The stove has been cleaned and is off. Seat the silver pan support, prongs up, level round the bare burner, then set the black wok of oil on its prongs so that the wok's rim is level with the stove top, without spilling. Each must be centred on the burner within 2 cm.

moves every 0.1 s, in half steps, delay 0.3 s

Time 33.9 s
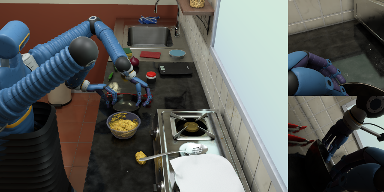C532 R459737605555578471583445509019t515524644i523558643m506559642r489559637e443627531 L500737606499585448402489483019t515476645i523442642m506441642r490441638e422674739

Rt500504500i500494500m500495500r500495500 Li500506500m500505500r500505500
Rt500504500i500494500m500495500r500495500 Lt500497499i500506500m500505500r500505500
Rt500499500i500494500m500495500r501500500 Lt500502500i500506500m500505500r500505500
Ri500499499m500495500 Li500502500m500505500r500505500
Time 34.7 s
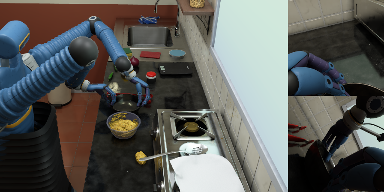C532 R459737605555578471583445510005t515529645i523549643m506549643r490553638e443627531 L500737606500585448402489482004t515472645i523453643m506452643r490454638e422674739

Rt503530495i495480491m500489495r500494497 Li496517491m500509496r500507496
hold
Rt504528495i496480490r501493497
Rr501494497
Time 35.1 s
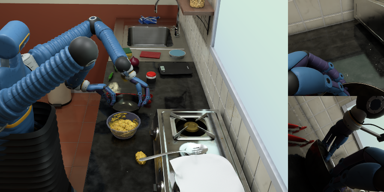C532 R459737605555578471583445510000t514535644i522548643m506549642r489553638e443627531 L500737606500585448402489482000t514467645i523453642m506452641r489455638e422674739

R499496497 L498494499
R499486496 L501484498
R502472494 L502470494
R505450491 L505446491
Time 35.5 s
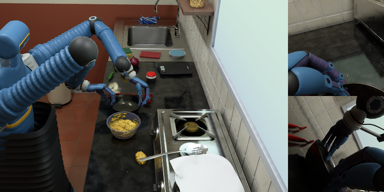C532 R459737605555578471583445510000t515534644i523547643m507548642r490552637e442627531 L500737606500585448402489483000t514467645i523453642m507452642r489455638e422674739

R506432489 L506428489e499470491
R506414487 L508410488e498460489
R510404484 L510400484e501462484
R512400483 L514398484e501462484
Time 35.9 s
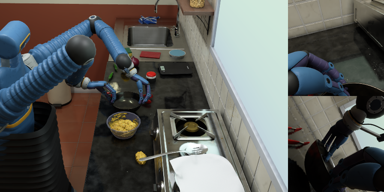C532 R461729604555578471583445510000t515534644i523547643m507548642r490552637e439622524 L501729605500585448402489482000t514467645i523453642m507452642r489455638e421670737

R515402480 L517400482t503471494r501507496e505464479
R522404474500498500500 L522400478500498500500e510462472
R529410463500496500500 L529406472500496500500e517462461
R540422450502494501500 L538418462499494502500e527466450
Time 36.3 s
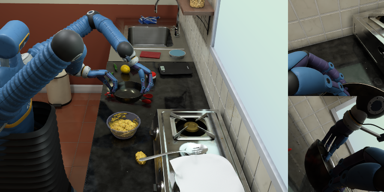C532 R464709601555578471583445510000t515534644i523547643m507548642r490552637e430612511 L504709602500585448402489482000t514467645i523453642m507453642r489455638e421661734

R548434440502492501500 L548430453499492502500e535468440
R556450428502490501500 L556448447500488500500e540472431
R562464422500488500500 L561460445500486500500e544478426
R565480419500486500500t502529494r500496498 L562474443499486502500e545484422
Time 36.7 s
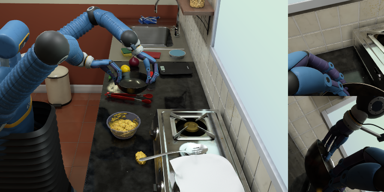C532 R472693592557578474582445514000t515534644i523547643m507548642r490552637e422609490 L513693594502585448403489479000t514467644i523453642m507452642r489454638e426652724

R566488417500486500500 L562484441497486501500e546488421
R566496417502486501500 L562492443498484499500e545492418
R568498417502486501500 L562490443500484500500e544494414
R569500416500486500500 L562492443500484500500e543498411
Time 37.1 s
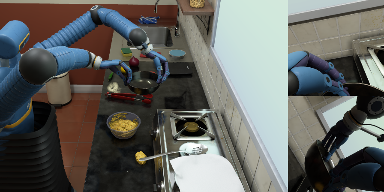C532 R486688576559578479581445522000t515534644i523547643m507548642r490552637e417617466 L526689583506585448406488469000t515467644i523453642m507452642r489454638e435648708

R569498416500486500500 L562492441498484499500r501509495e541502410
R570498418499484502500 L562492443498484499500e540506408
R569498420501484503500 L561494445500484500500e536510407
R569498420502486501500e485578427 L560492447500484500500e533510401
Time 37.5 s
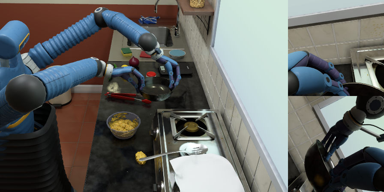C532 R501688559561578486578444530000t515534644i523547643m507548642r490553637e411628445 L541689570512585450410489459000t514467644i523453642m507452642r489454638e443646691

R569500420500486500500e491586432 L561492445498486499500e532514399
R572498419500486500500 L561492445498486499500e529516396
R572498419500486500500 L560492447498484499500e529522389
R571498423499486502500 L558492446498484499500e524526386
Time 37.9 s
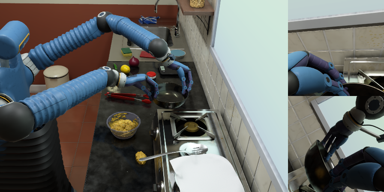C532 R517688543562578493574445538000t515534644i523548643m507548642r490552637e406643430 L554689558518586451415489449000t514467644i523453642m507452642r489455638e449647671

R567500426499486502500 L556492447498484499500e520530384
R560504434500488500500e501544477 L550500453498486499500e516534389
R550512445500490500500e509552480 L540506463498488499500
R531522466e512540489 L522516480
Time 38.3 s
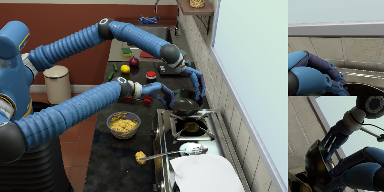C532 R532689526562578499569445546000t515534644i523548643m507548642r490553637e402650422 L568689545523586453421489440000t514467644i523453642m507452642r489455638e454650650

R512520489499498502500e510520497 L508514496
R499512504e510510501 L498506506
Re508504503
R496498501
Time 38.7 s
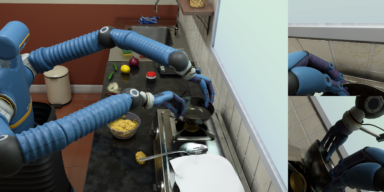C532 R540693518562578503567445550000t515534644i523547643m507548642r490553637e403658419 L574693539525585455424489436000t515467644i523453643m507452642r489455638e455654639

Rt504529495 L496494501r502510495
hold
R497502501 L497498503
R497510503 L496506505
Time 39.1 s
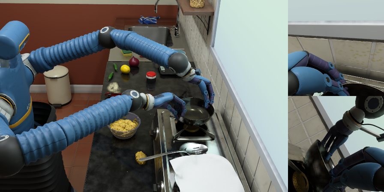C532 R539694519563578503567445550000t515534644i523547643m507548642r490553637e403658419 L574694540526585455424489436000t515467644i523453642m507452642r489455638e455654639

R497518503 L494512504
R497518503 L494512504
R496510501 L495506503
hold
